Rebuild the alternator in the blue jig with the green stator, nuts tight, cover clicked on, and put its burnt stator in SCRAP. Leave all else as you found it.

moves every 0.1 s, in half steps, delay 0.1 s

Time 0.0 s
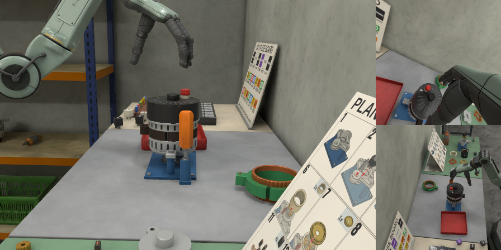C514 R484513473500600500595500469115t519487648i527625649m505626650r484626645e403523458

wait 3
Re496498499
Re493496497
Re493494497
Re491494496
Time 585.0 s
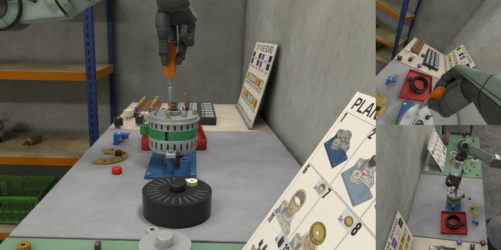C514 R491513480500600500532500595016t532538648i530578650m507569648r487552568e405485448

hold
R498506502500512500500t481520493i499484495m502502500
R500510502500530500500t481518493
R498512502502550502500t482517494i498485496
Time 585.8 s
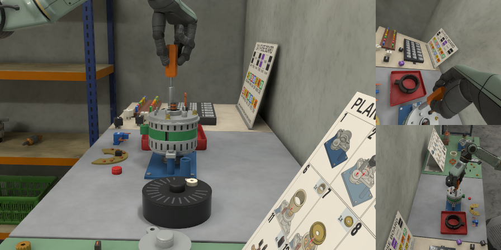C514 R491513480500600500574499567019t521538648i532577650m508574649r487552568e393491450

R500510500500572502500i497489497m500494499
R500510500500572500500t499514496i498491497
R500508500498572500500t503514496i498493498
R500500498498572500500t506514497m500493498
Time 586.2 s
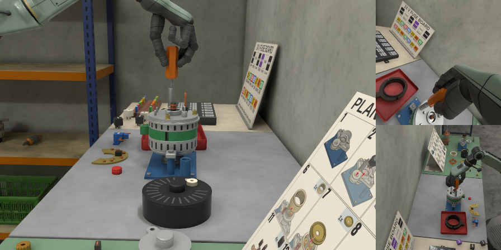C514 R490515480499600501598500519018t510537647i532573649m508576650r487552568e386493453

R500500500500574500500
R500502500500576500500t503508498i499496499m500496499
R502502500498578500500t499501500i500499500m500499500
R502502500498580500500t498500499i500500499m500501500
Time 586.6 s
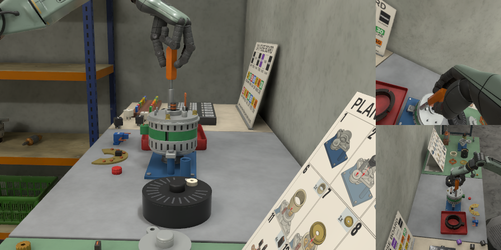C514 R490515480499600501593501464018t512537648i532574649m508575650r487552568e387492459

R502502500498580500500t499500499
R502502500498564500500t500500499i500501500m500502500
R502502500498534500500t501499500i500502500m500502500
R500502498500496500500t501496500i500506500m500505500
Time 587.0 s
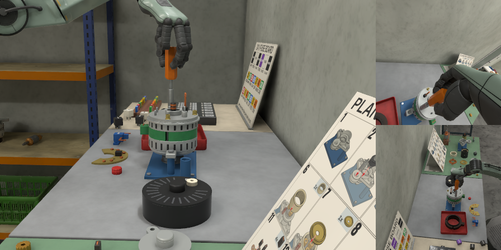C514 R490515480500600500561500421021t510535647i532574649m508577650r487552568e396488466

R498500498500456500500t505494501i500507500m500505500r500498505
R498500498500428500500t506495501i499506501r500499506
R500498500500420500500t506498501r500499506
R500498500500420498500t504499501r500499506
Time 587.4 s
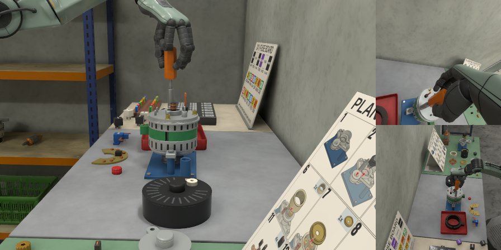C514 R490515480499600500579500439032t514530648i532581649m508582650r487550572e391490463

R502500500502424498500t503500501r500498505
R500500498502426498500r500498504
R500498498502428498500r500499502
R500498500502428498500t501500500
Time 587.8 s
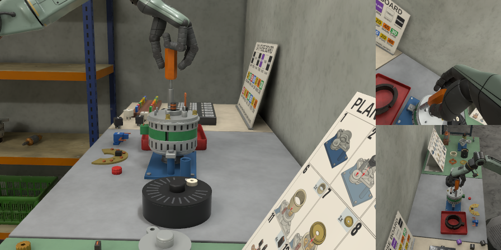C514 R490516480499600499600501493034t519530649i531582650m508583650r487548578e385493455

R502498500502428500500
R502498498500428500500
R502500498500426498500
R500500500502424500500
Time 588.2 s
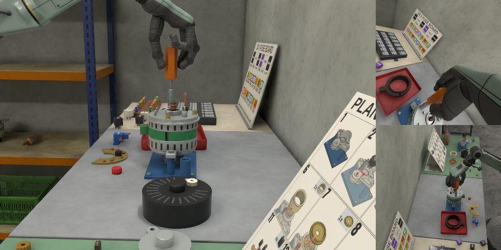C514 R490515480500600499589501546034t519530649i531582650m508583650r487548579e388493451

R500498500502424500500
R502498500502422500500
R502500500502418502500t500503500i500498500m500498500
R502498498500416502500t500506500i500495500m500494500
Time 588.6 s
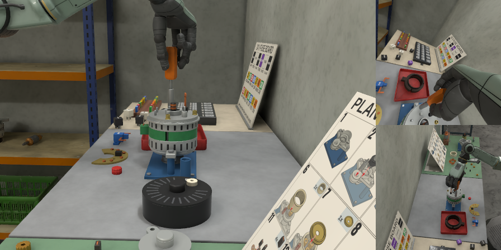C514 R490515480501600500548500588034t519530649i531582650m508583650r487548579e399488448

R500498498500426500500i500492500
R500498500502456500500t500505500i500496500m500495500
R500498500502494502500t500499500m500495500
R498498500500540502500t500504498i499498499m500499499
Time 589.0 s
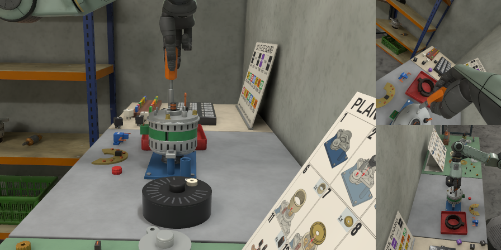C514 R491515480501600500499500600023t520534649i531577650m508577650r487548579e413481448

R498500500498572500500t501511497i499495498m499497498r500501497
R498498500500582500500t502517495i499492498m499495497r500500496
R500498502500584500500t502517496m499494498
R500498502500580498500t502515496i499491498m500494498r500500497
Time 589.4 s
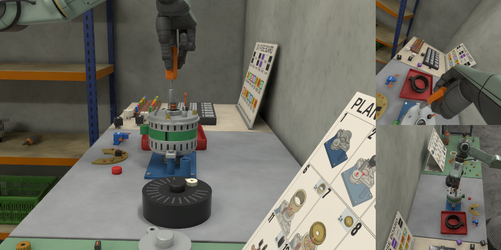C514 R490515480499600500542500591020t519537648i531577650m508575649r487549577e402487448

R500498502500578498500t502515496i498490497m500494498r500500497
R500498500500576500500i498489497r500500497
R500498500498574500500t503515496r500501497
R500500500498572498500r500501497
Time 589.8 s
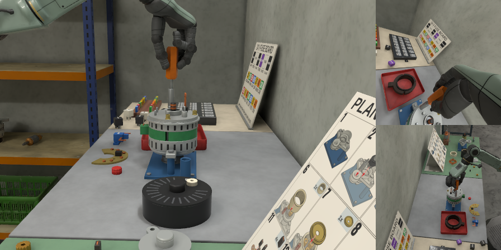C514 R490515480499600501586501551019t519538648i531577650m508574649r487548573e389492451

R500500502498572498500
R500498502498572500500r500501497
R502498502498572500500
R502500500498574500500
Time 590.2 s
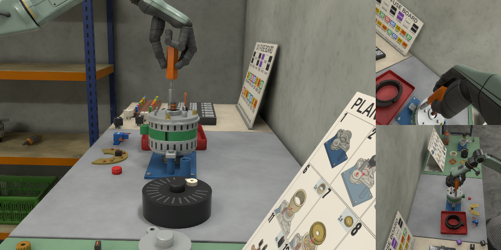C514 R490515480500600500600500499019t519537648i531576650m508574649r487550569e385494455

R502500500500576500500r500502499
R500498502500578500500t502512497i499492498m500496499r500501499
R500498502498582500500t501504499i500497499m500499499r500499500
R502498502498578502500t500499500i500501500m500501500
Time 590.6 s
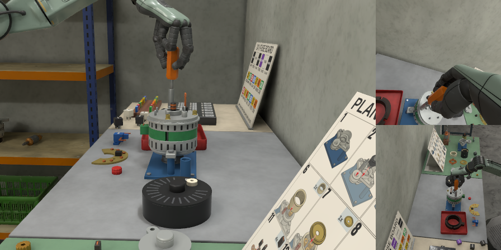C514 R490515480500600501583501445019t519537648i531576650m508574649r487552567e390491461

R502498500498548502500
Rt500499500m500501500
Ri500501500m500501500
R498498500500500500500t500497500i500503500m500503500
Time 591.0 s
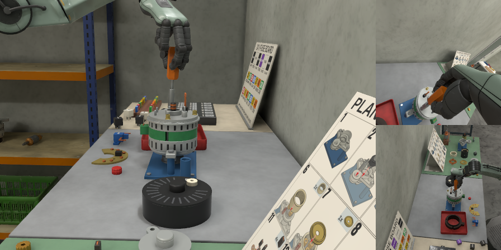C514 R491515480500600500558500418022t518535648i531578650m508575649r487550568e397487467

Rt501494500i500505500m500506500r500499504
Rt501495500r500499506
Rr500499507
Rm500502501r500499507
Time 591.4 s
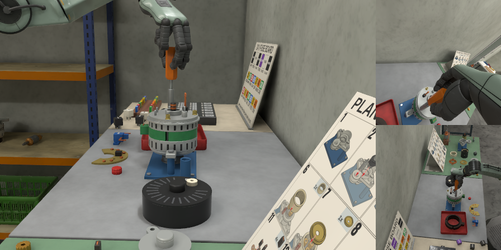C514 R491515480500600500558500418032t519530648i531582650m508581649r487549571e397487467

Rr500500505
Rr500500503
Rr500500502
hold
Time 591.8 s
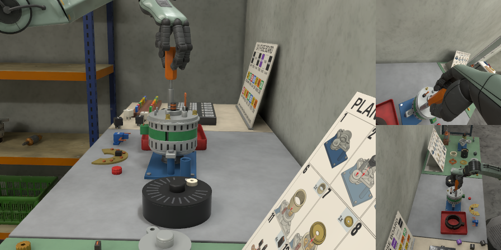C514 R490515480500600500558500418034t519530648i531583650m508583650r487548578e397487467

hold
hold
hold
hold
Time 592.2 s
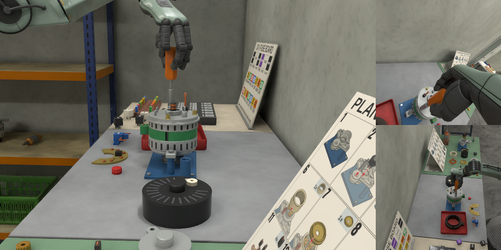C514 R491515480500600500558500418034t519530648i531583650m508583650r487548580e397487467

hold
R500502500500468500500
R500502500500434500500
R498498498500422500500
